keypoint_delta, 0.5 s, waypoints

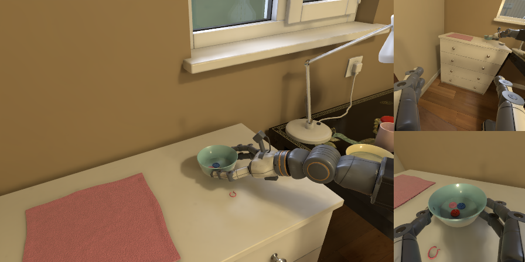R 62 461 586, -77 37 53, 57 1 82, 87, tips 0 -55 146, 12 54 147, -12 44 146. L 284 433 -268, -60 27 75, 76 -9 64, 126, tips 0 75 145, 12 -74 147, -12 -74 147. Camera 515, -2 52 85, 100 4 0

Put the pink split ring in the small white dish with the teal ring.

R460515561509502514495502490t500516501i500486500m500491500 L500500500
